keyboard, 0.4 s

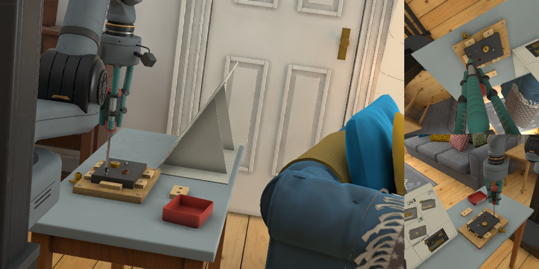R -165 362 1480, -1 100 0, -17 0 99, 28. Camera 529, 3 24 97, 99 -12 0

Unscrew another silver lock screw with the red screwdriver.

> r8 w1 e22 x28
